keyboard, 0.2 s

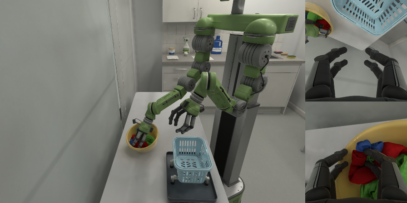R -116 749 886, -46 82 -34, -8 34 94, 38, tips 19 -28 147, 18 26 147, -18 32 148, -18 -30 148. L 106 490 695, -52 84 -14, 42 11 -90, 44, tips 18 30 147, 18 -30 146, -18 -30 146, -18 30 146. Base. Camera 821, -1 45 89, 100 2 0

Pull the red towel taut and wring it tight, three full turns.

R> r7 x1 thumb -1 1 0 L> x1
